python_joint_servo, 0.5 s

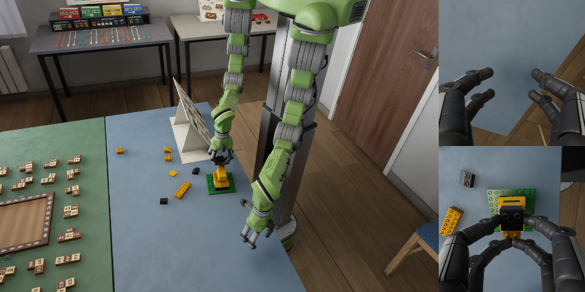R joints -46 -30 52 79 136 125 26, 302 31 132, 0 0 -100, -91 41 0, 25, tips 19 -20 146, 18 21 146, -18 5 141, -18 -5 141. L joints 34 -11 40 70 137 123 112, 403 416 120, 0 0 -100, -99 -16 0, 53, tips 19 35 146, 18 -35 146, -18 -34 146, -18 35 147. Torso joints 847. Base. Camera 876 850 1074, -43 -63 -65, -84 55 2
right.servo_j([-0.802, -0.529, 0.906, 1.374, 2.375, 2.181, 0.461])
right.gripper.move(0.025)
right.move_thumb(0.019, -0.020, 0.146)
right.move_index(0.018, 0.021, 0.146)
right.move_middle(-0.018, 0.005, 0.141)
right.move_ring(-0.018, -0.005, 0.141)
left.servo_j([0.597, -0.193, 0.704, 1.219, 2.398, 2.148, 1.955])
left.gripper.move(0.053)
left.move_thumb(0.019, 0.035, 0.146)
left.move_index(0.018, -0.035, 0.146)
left.move_middle(-0.018, -0.034, 0.146)
left.move_ring(-0.018, 0.035, 0.147)
torso.move(0.847)
base.move(0.000, 0.000, 0.000)

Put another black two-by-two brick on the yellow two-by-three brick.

right.servo_j([-0.798, -0.531, 0.887, 1.385, 2.399, 2.149, 0.477])
right.gripper.move(0.010)
right.move_thumb(0.019, 0.004, 0.135)
right.move_index(0.018, -0.013, 0.129)
right.move_middle(-0.018, -0.012, 0.131)
right.move_ring(-0.018, 0.011, 0.132)
left.gripper.move(0.054)
left.move_index(0.018, -0.035, 0.147)
left.move_ring(-0.018, 0.034, 0.147)
